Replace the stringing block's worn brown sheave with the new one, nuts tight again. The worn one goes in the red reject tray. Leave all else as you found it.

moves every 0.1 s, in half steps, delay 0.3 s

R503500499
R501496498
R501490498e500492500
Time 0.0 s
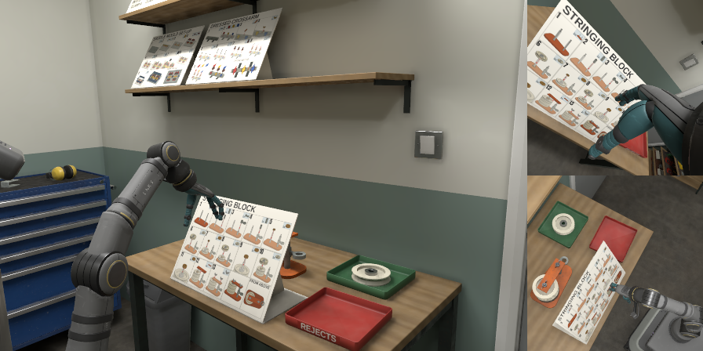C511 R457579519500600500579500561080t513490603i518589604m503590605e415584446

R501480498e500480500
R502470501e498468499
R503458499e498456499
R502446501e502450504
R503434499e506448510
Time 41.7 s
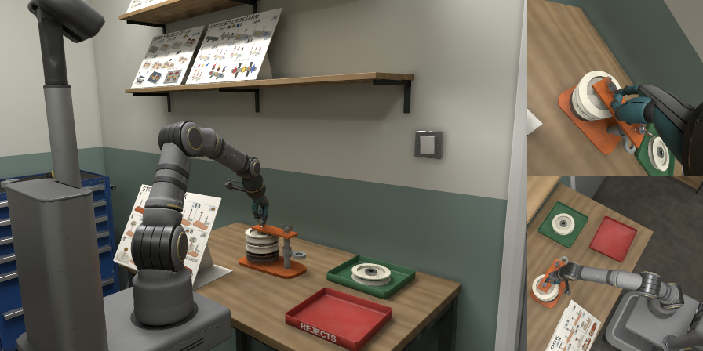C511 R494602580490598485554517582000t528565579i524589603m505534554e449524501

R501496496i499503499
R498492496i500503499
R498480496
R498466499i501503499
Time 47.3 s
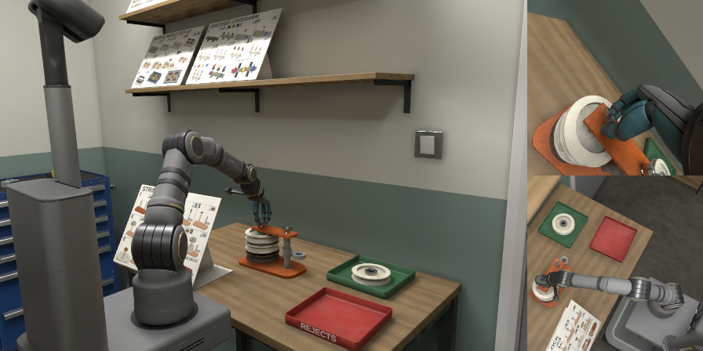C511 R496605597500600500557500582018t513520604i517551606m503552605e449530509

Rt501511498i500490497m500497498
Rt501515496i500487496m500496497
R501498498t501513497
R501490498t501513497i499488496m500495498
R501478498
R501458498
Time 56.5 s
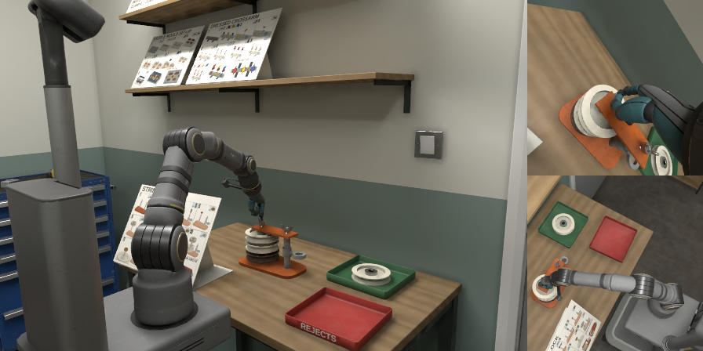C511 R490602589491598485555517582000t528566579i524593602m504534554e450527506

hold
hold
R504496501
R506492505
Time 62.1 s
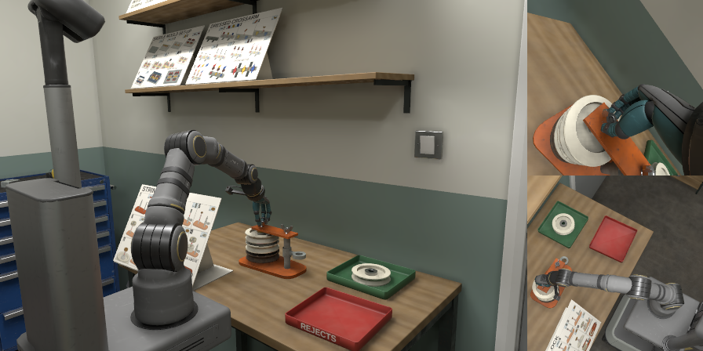C511 R496605597500600500554500584016t513523605i518552606m504553606e450530509

Rt501515496i499491497m500497498
R501498498i500490497m500496498
R501488498
R503476500
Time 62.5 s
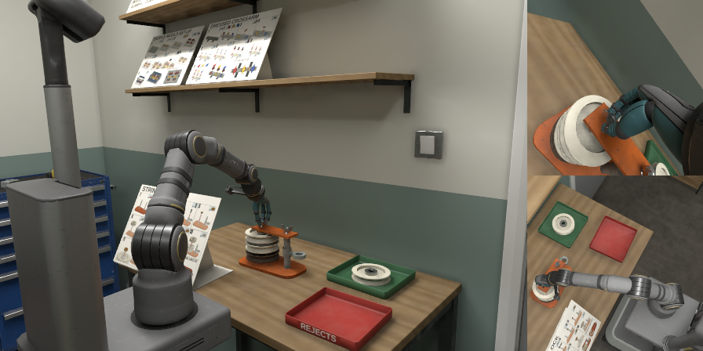C511 R496606597500600500554500584015t513524605i518551606m504552605e450530509

R504456498t501514496
R505440497
R519422490500498500500i499490496
R536414478500496500500t502515495
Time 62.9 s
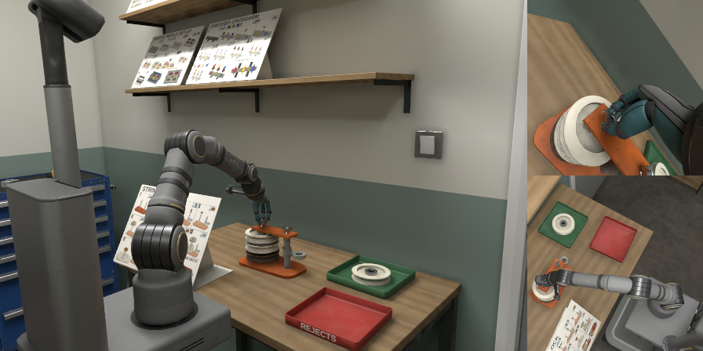C511 R496605597500600500554500584014t513525605i518550606m504552605e450530508

R569420461500494500500
R596436444500494500500
R617456434500494500500
R628476427500494500500
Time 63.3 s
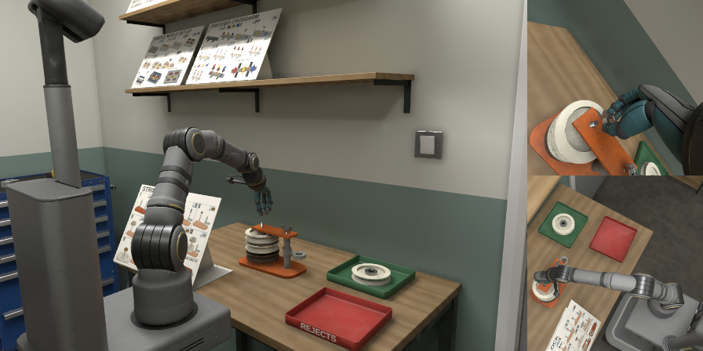C511 R498594596500600500553500584014t512524605i519550606m504552605e451527505

R631496424500492500500
R629516425
R620550431500492500500
R604580441
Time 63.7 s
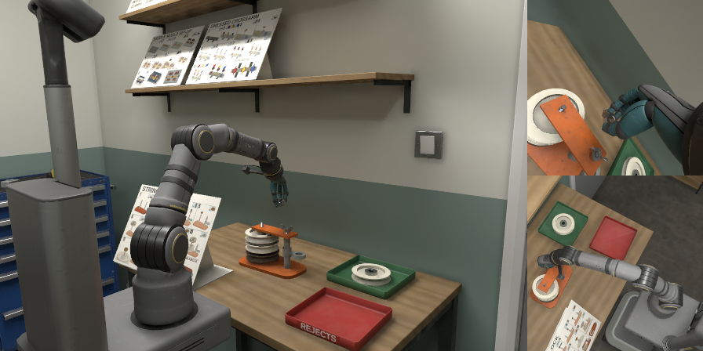C511 R513586587500600500551500586013t512525604i519550606m503552605e458525500

R584608452500494500500
R562628463500494500500t503514496m500495498
R547638471500494500500
R538640477500494500500
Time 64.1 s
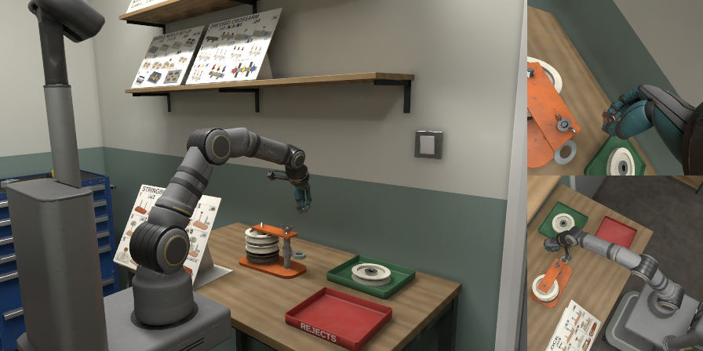C511 R530590578500600500548500588013t512525604i519550606m503552605e468528498

R531634481500494500500
R526624485500494500500
R519610490503494500500
R513598490
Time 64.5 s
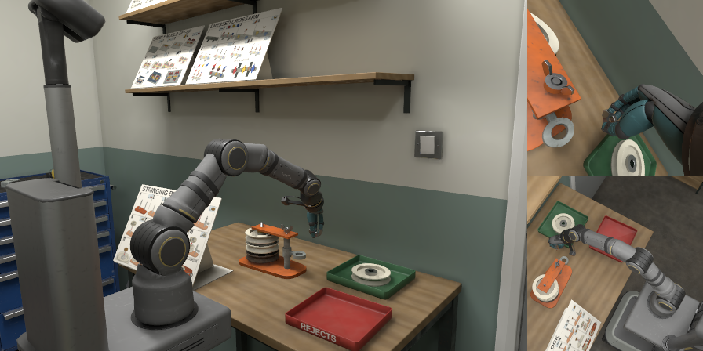C511 R541612572500600499544501590013t513525604i519550606m503552605e477535499

R508582494
R505568497500498500500
R501550498
R501536498
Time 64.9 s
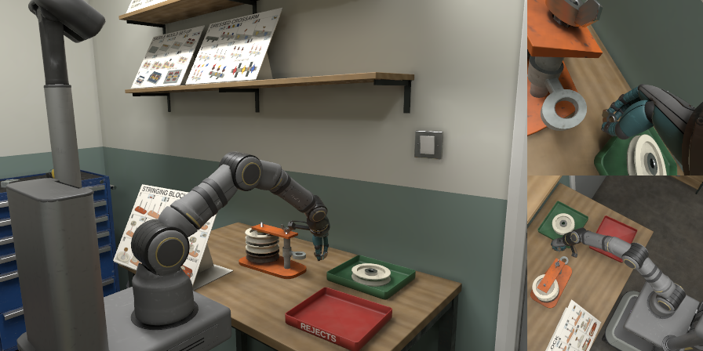C511 R544630570500600500541500591013t513525604i519550606m503552605e486544499

R501522498
hold
hold
hold
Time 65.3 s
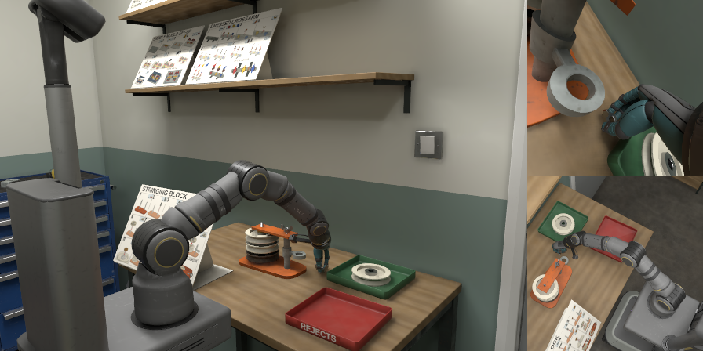C511 R545639569500600500541500591013t513525604i519550606m503552605e489549499

hold
Rt502511497i498492497m500497499
Rt501504499i499497499m500499499
Rt500499500i500501500m500501500
Rt500499500i501501500m500502500
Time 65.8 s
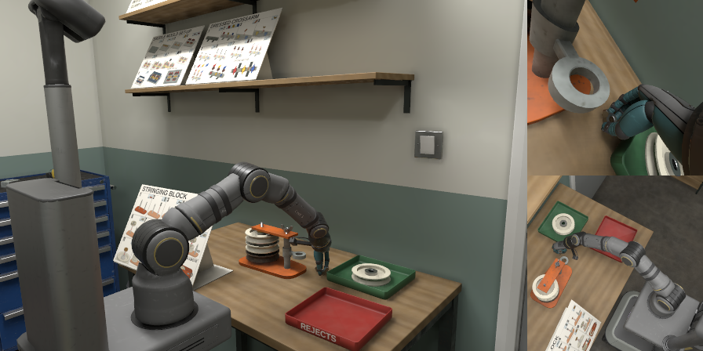C511 R545640569500600500541500591013t513525604i519550606m503552605e490550499

Rt500499500i501502500m500502500
Rt500498500i500502500m500503500
Rt500495500i500507500m500506500
Rt500492500i500510500m500508501
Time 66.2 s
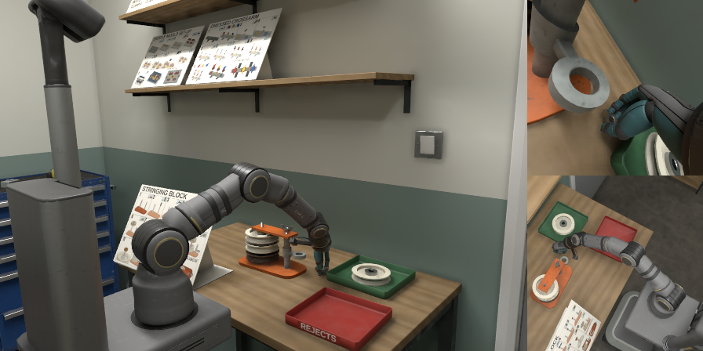C511 R545640569500600500541500591016t513523605i518552606m503552605e490550499

Rt500495500i499508500
Rm500504500
hold
hold
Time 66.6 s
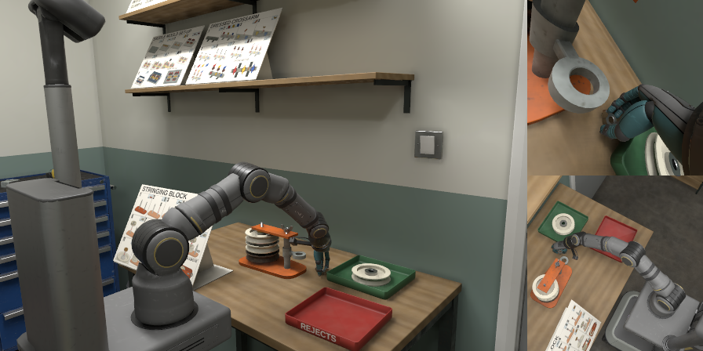C511 R545640569500600500541500591026t513519605i519558606m503558605e490550499

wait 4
R500498500
R498488499
R498472499
R498448499
R497426500500502500500
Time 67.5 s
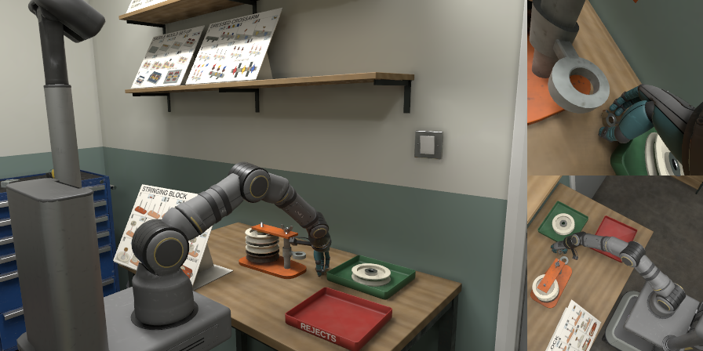C511 R545640569500600500541500591033t513516605i518562606m503562605e490550499

R489400504500504500500e455442501
R475382508500508500500
R457370511500512500500
R442368514500514500500
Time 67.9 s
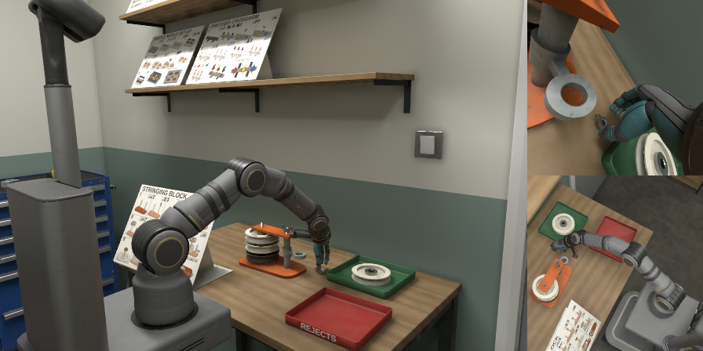C511 R544633569500600500541500591033t513516605i518562606m503562605e488547499

R432370516500514500500
R428372518500514500500
R427382520499514502500
R427394520499512502500
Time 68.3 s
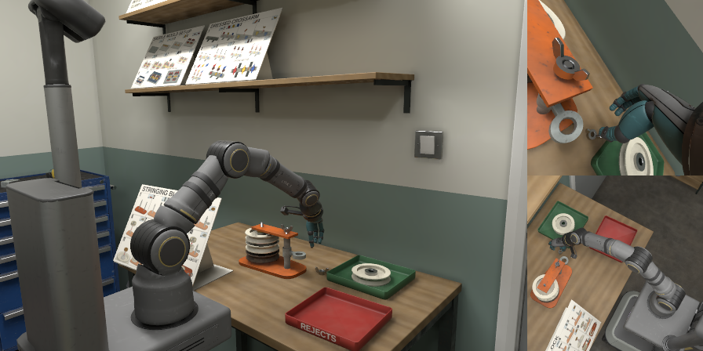C511 R538614571500600500546500589033t513516605i518562606m503562605e478535499

R428424518499512502500
R431452518
R443480515500508500500
R457498511
